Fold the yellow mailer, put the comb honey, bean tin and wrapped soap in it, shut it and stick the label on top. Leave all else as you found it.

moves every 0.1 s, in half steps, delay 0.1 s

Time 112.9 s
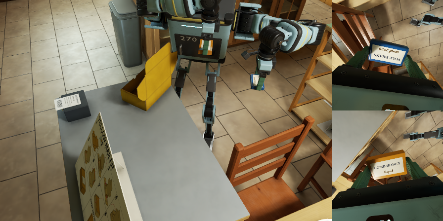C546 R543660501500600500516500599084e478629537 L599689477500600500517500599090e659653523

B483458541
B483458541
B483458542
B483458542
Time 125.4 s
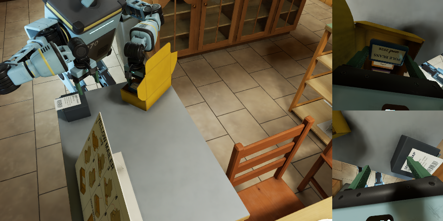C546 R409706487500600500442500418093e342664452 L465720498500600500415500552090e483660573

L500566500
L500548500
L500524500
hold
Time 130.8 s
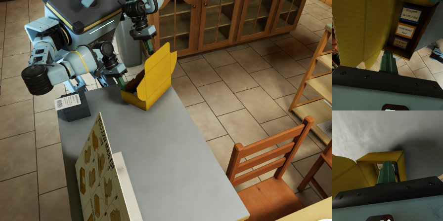C546 R450715494537590477424544547000e375665452 L481680520529594482420534550000e496635601

R494434442500500497500 L529436536499500496500e503470543
R502440424499500496540 L559466570496498493540e529490578
R516446419497500497540 L579494580495498491540e541508592
R529450424497500497540 L584514570495500491540e540522587
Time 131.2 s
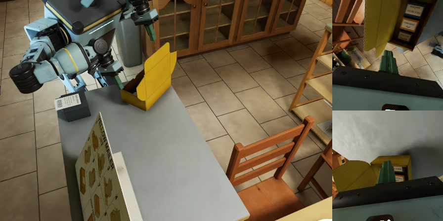C546 R448703482538590477424544548000e365661451 L487666528531593480421537549006e497629610

R544452429496500496540 L587532553495500491540e536532577
R558458435496500496540 L591550540496500493540e533540564
R573460443496500496534 L591560518496500493529
R582462448 L587566495495500491500
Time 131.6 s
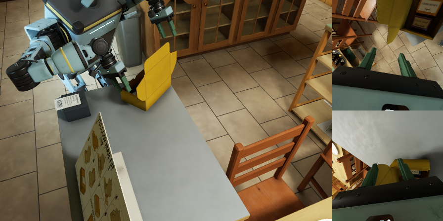C546 R457693466540588475425547546058e365659452 L505672540537590477424544547064e505635627

R585474457497500497500e563484514 L578566468495500491500
R580484467e563486517 L564556451498500494500
R549492480497500497500 L536532465499500496500
L512510487
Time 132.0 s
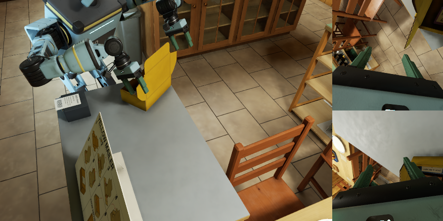C546 R475686457542587474426549546077e379656454 L522686535542587474426549546078e509644626

R500496503
hold
hold
hold
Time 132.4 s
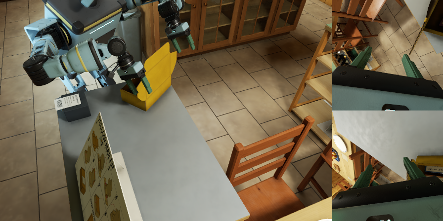C546 R477686456542587473426550545077e380655455 L524687534543587474427550546078e509645625

R500504500
hold
hold
hold
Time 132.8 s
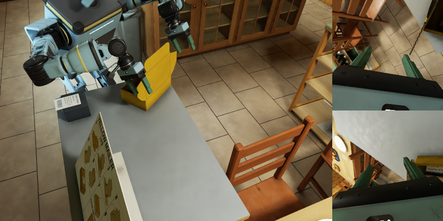C546 R477686456542586473426550545077e380656455 L524687534543587473427550546078e509645625

R501500507 L493500495
R501500513 L485500489
R502500511 L487500488
R502500511 L491500492
R495500518501500499500 L482500497499500501500
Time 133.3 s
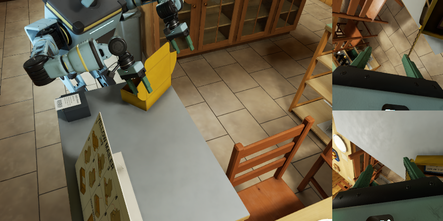C546 R477686457542586473426550545077e381656455 L522687532543587474427550546078e509645623

R484502525 L470500505
R477502534 L458502507e498492507
R474504539 L451502506e496488501
R476504545 L449504500
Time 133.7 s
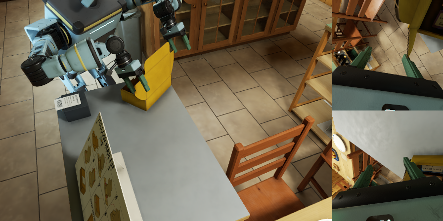C546 R473686461542586473426550545077e378656454 L517687534543587474427550547078e508644624

R481506548 L449504494
R491506550 L450504486
R500504548 L453504477
R509502546500496500500 L461504471499504501500
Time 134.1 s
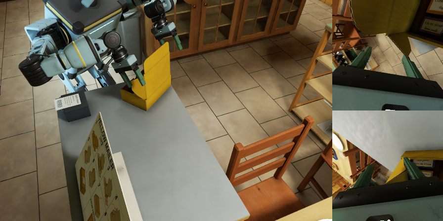C546 R469687471543586473426550545077e377655454 L507688534543587474427550546078e507642622

R515502541500486500500 L469504468499514501500
R516502534501474499500e508498503 L478502472500528500500
R514502525503464500480 L486502478500536500480
R508500515500474500500 L491502487500524500500
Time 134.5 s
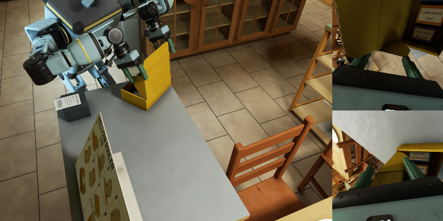C546 R471688479544586476423550540077e380655455 L500688528540587470430550552078e506643617

R506504516500486500500 L489502488500512500500
R505508514
R502510514 L489510494
R483520526500492503500 L470520505503508500500e499498499
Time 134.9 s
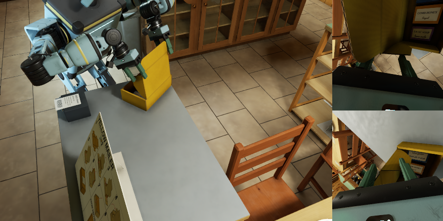C546 R472687480548586483419551529057e379655455 L500687527536586465438551560059e507644619

R462534539500490503500 L449534518503512500500e500500503
R450548547500490503500 L436548524
R446554545500494506500 L436552527
R451556538499496511500 L443554526510502505500
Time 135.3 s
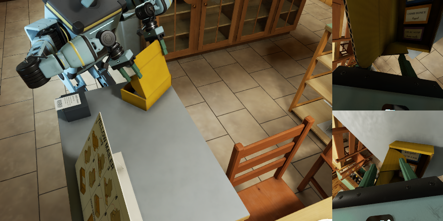C546 R464691485550585485419552526058e373658453 L491692532535586462440551561058e508644621

R457558530502498517500 L453554523514502509500
R465560523506498524500e508504501 L463556519519502512500
R469558519504500529500 L469554517522502513500
R482538510502500520500 L482534510515500508500
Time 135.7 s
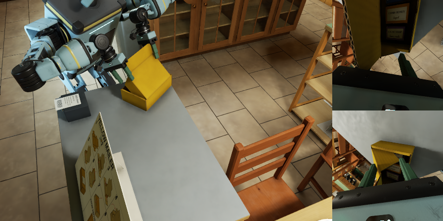C546 R454701492544589489415546526058e369661452 L481702538529590466438544565058e509648620

R491518502 L494514505
hold
hold
hold
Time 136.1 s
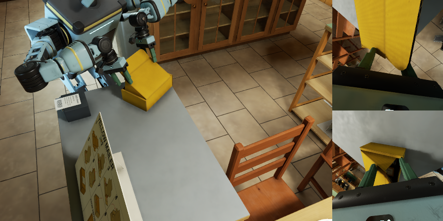C546 R452705493537592489412539527058e371661452 L479706539525593472437538567058e509649618

R499502499500500503500
L510496515503498503500
L527490543502494509500e511498557
L531486553501484523500
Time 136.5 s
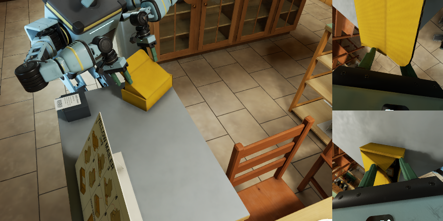C546 R452705493537592489411538527058e371661452 L479706540525593473436537567058e509649619

L516490539503472540500
L504492520505466551476
L501492513507464553500
L501488513507462553500
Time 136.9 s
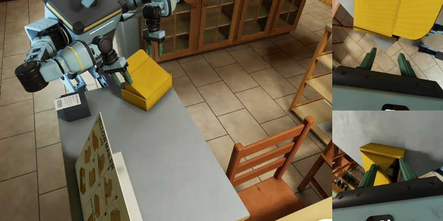C546 R452706493536592489411538527058e371661452 L484703549500598479415511552048e512652632

L499488514507460556500e505524536
L501488513507462556500
L501486513505462554500
L498486510505462554500
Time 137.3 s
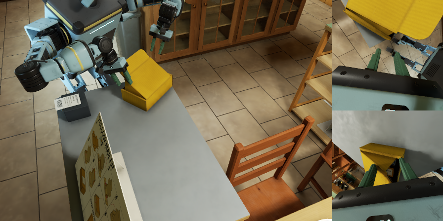C546 R452706493536593489411538527058e371661452 L484700552466592479407472524034e513658639

L495486507507462556500
L494488505507462556500
L491488502505462554500e498530540
L486488499505462554500e496530538
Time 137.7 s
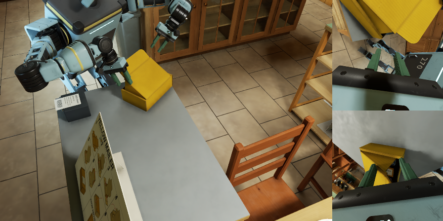C546 R452706493536593489411538527058e371661452 L483697553439573469424435497034e514666646

L483490496505462554500e495532537
L483490496505462554500e492532542
L485490495505462554500e489536545
L483490493507462556500e486550544
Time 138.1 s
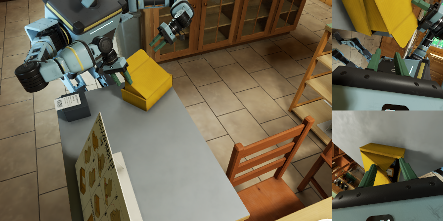C546 R452706493536593489411538527058e371661452 L480695553427550454455414478034e512673655

L485492495507462556500e482564546
L488492495505462554500e476570548
L489492494507462553500e473564545
L489492494505462554500e469558543
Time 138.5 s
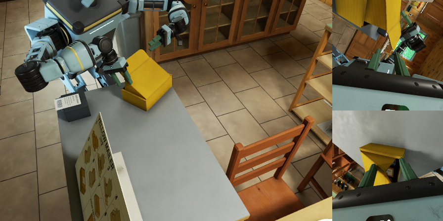C546 R452706493536593489411538527057e371661452 L476693551430519432508406466034e508685664

L490492495505460554500e466556543
L495496497505470541500e473542532
L497498500502486520500
hold
